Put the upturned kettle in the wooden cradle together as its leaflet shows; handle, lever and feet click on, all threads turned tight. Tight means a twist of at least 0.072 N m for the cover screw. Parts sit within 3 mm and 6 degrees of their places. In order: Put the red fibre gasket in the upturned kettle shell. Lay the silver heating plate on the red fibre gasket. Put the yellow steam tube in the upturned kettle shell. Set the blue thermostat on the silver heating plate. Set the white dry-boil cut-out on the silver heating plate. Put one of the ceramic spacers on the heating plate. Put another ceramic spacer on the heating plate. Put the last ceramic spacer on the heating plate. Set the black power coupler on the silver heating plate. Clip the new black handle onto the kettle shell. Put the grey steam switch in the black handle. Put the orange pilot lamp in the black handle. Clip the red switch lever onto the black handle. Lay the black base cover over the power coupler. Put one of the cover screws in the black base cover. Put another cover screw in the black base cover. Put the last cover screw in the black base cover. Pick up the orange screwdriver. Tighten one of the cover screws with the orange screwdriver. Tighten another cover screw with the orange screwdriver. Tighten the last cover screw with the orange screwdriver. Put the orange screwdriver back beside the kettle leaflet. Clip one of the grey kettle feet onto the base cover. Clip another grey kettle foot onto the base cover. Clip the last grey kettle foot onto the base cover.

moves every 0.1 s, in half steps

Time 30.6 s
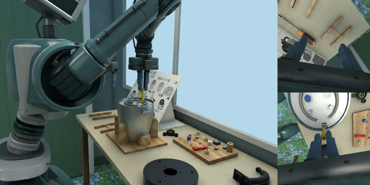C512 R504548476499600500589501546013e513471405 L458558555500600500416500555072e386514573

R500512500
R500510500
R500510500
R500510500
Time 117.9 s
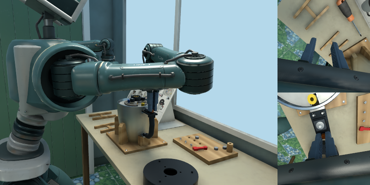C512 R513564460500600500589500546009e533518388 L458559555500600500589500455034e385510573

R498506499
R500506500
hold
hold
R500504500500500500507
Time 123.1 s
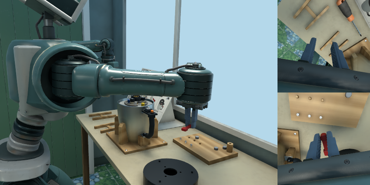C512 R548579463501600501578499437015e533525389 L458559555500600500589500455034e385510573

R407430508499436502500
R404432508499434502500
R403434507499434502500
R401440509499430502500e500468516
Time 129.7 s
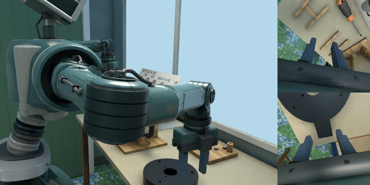C512 R536586386499600500590501543054e491522327 L458558555500600500589500455034e385510573

R503506497
hold
hold
R499512502
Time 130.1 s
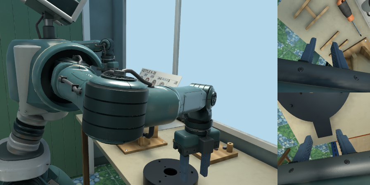C512 R537587386500600500590501543054e491522327 L458559555500600500589500455034e385509573

R497526500498498499500
R497540500
R499546502498500499500
R500546500
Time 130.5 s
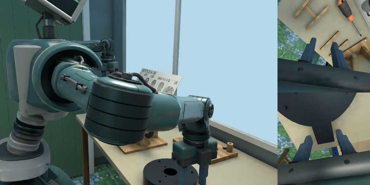C512 R536596386500600498590501543054e492523328 L458559555500600500589500455034e385509573

R500542500
R500532497
R500522500
R500510500
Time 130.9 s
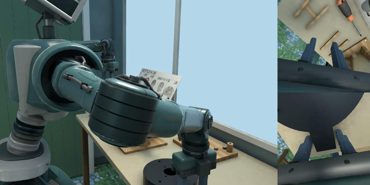C512 R536603386500600498590501543054e494524329 L458559555500600500589500455034e385509573

hold
hold
hold
R500500500500500500481
hold
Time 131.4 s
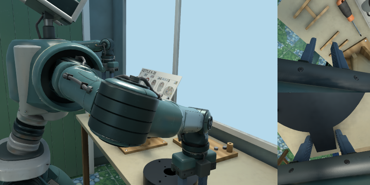C512 R536603386500600498590501543048e494524329 L458559555500600500589500455034e385509573

hold
hold
R500498500
R500484500
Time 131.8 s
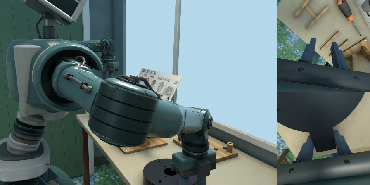C512 R536602386500600498590501543043e494524329 L458559555500600500589500455034e385509573

R500466503
R498436506
R494408513
R488394524500498500500
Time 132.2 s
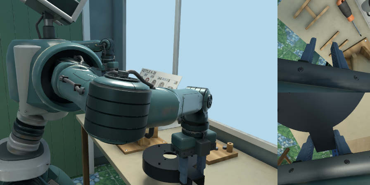C512 R535586388501600498590500543043e492522327 L458559555500600500589500455034e385509573

R482390534497498500500
R479394547
R475398558
R473406566500500500500e562490541 Le501500498
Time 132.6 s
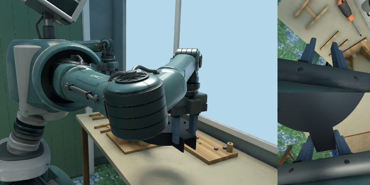C512 R530564399501600497590500544043e498522331 L458559555500600500589500455034e385509573

R471414575498498499500
R470422585
R468434594499500502500
R469448602499500502500e576462596
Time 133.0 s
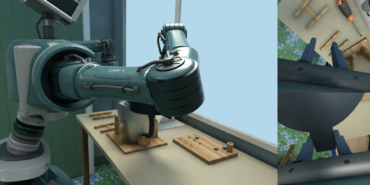C512 R524548418502600495590501545043e515518346 L458558555500600500589500455034e385509573

R468462609498498499500e563442600
R469476612e547434602
R469486612500500500500e536438606
R467498614500500500500e528448613
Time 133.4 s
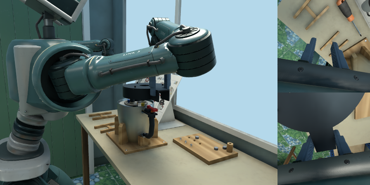C512 R517543442503600493589501545043e526504369 L458558555500600500589500455034e385509573

R467506614500498500500e520462616
R467512611500498500500
R468514604501498498500
R474522577501498498500
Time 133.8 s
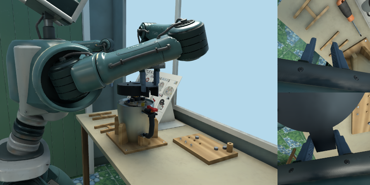C512 R509546464504600492589500546043e529498394 L458559555500600500589500455034e385510573

R483530551500498500500
R492534525500500500500
R499532507
R502520501
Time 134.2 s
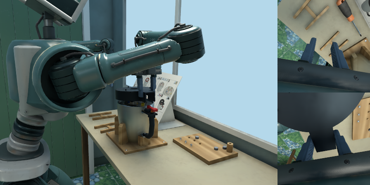C512 R508552469504600491589500546043e530500402 L458559555500600500589500455034e385510573

hold
hold
hold
R501500498
R503504497
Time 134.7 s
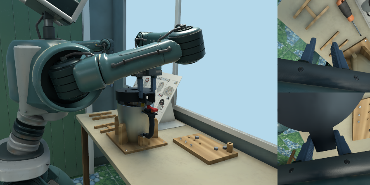C512 R508553469504600491589500546043e530501402 L458559555500600500589500455034e385510573

R501508498
R500510500
R501508498
R502506494
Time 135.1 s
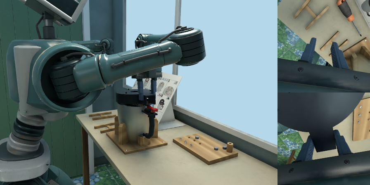C512 R508555468504600491589500546043e530502402 L458559555500600500589500455034e385510573

R504502493
R504500493
R502502494502500501500
R501506496503500503500
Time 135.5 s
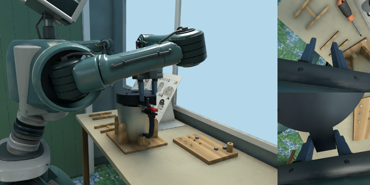C512 R509556467504600493589500546043e531503400 L458559555500600500589500455034e385510573

R501510498505500504500
R501512498505500504500
R503510497506500502500
R501510496504500501500
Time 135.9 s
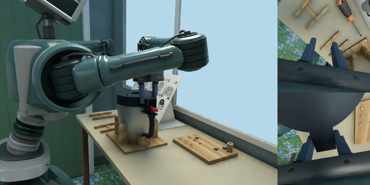C512 R509558467501600497589500546043e531505397 L458559555500600500589500455034e385510573

R500512497503500503500
R501512498503500503500
R500512500
R499510502
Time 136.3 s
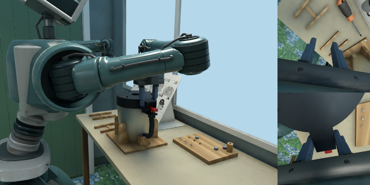C512 R509560467500600499589501546043e532507395 L458559555500600500589500455034e385510573

R499508502
R499504504
R499502504502500501500
R497500503
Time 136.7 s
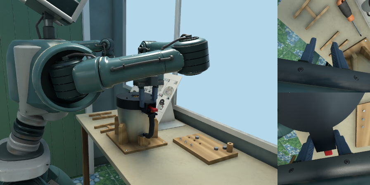C512 R509562467500600499589501546043e532508396 L458559555500600500589500455034e385510573

R500500500
R501502498
hold
hold
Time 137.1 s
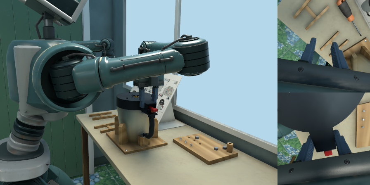C512 R509562467500600499589501546043e532508396 L458559555500600500589500455034e385510573

R498500499500500500510
hold
R500500500
hold
hold
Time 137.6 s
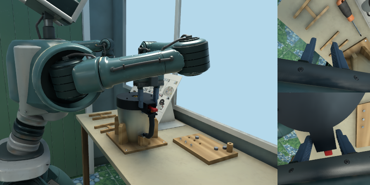C512 R509562467500600499589501546053e532508396 L458559555500600500589500455034e385510573

R499490502
R499474502
R504458501500504500500e494472498
R512446505500508500500
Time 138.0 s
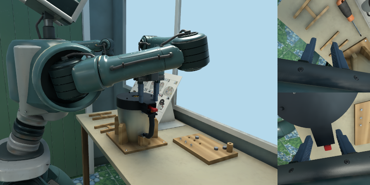C512 R510555468500600499589501545053e531505396 L458558555500600500589500455034e385509573

R532454514500514500500
R560476525500522500500
R557494522500520500500
R528500510
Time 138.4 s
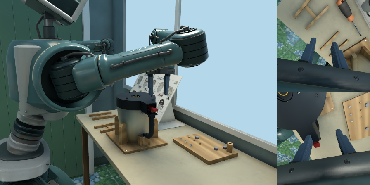C512 R520551472499600499594501533053e531502398 L458559555500600500589500455034e385509573

hold
hold
R506506502501502498462
R540526518501512498500
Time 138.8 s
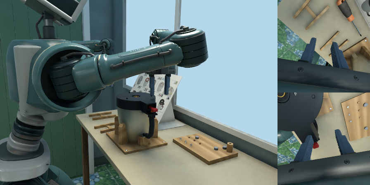C512 R521551472500600500595500531045e531503398 L458559555500600500589500455034e385509573

R574552530500522500500
R583578535500524500500
R574594530501524498500
R561606527501524498500
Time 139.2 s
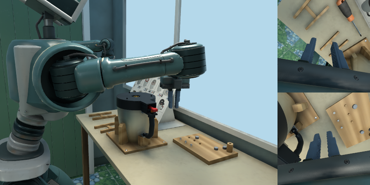C512 R537569479500600499599500514015e532511403 L458559555500600500589500455034e385509573

R550610524501524498500
R540612521501522498500
R528604516501518498500e499546523
R516580509501514498500
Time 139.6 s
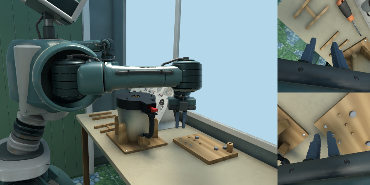C512 R545592483500600499600500499015e532522409 L458558555500600500589500455034e385509573

R507550504501510498500
R502524501
R502508501500502500500
hold
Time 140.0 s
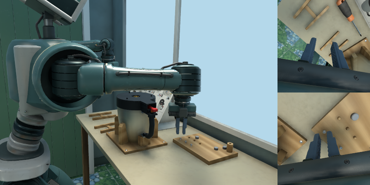C512 R545596483500600500600500496015e532525411 L458559555500600500589500455034e385509573

hold
R500508500
R500516500
R500524500
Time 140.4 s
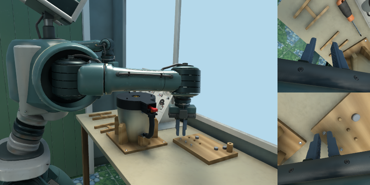C512 R545599483500600500600500496015e532526411 L458559555500600500589500455034e385509573

R500524500501500498500
R500520500
R500514500
hold
